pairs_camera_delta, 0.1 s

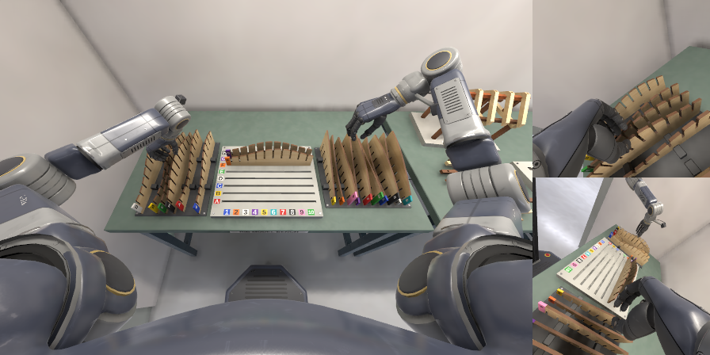R 311 -140 597, 0 54 84, -100 0 0, 16, tips 15 32 124, 24 62 125, 6 63 125, -9 40 66, -22 39 59. L -360 -97 669, 0 45 89, 100 7 -4, 16, tips 15 -31 124, 21 -62 126, 4 -62 126, -12 -63 121, -28 -65 109. Base. Head 0 57. Camera 663, 0 -54 -84

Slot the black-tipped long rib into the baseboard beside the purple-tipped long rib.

R: position x=+0 y=+0 z=+0 grip=+1 thumb thumb_x=+0 thumb_y=-1 thumb_z=-1 index index_x=+0 index_y=+0 index_z=+0 middle middle_x=+0 middle_y=+0 middle_z=+0 ring ring_x=+0 ring_y=+0 ring_z=+1 little little_x=+0 little_y=+0 little_z=+1 | L: position x=+3 y=+7 z=+12 rotation rx=+0.4 ry=+0.1 rz=-0.7 grip=+1 thumb thumb_x=+0 thumb_y=+0 thumb_z=+0 middle middle_x=+0 middle_y=+1 middle_z=+0 ring ring_x=+0 ring_y=+0 ring_z=+0 little little_x=+0 little_y=+0 little_z=+0 | base forward=+0 left=+0 turn_left=+0.0
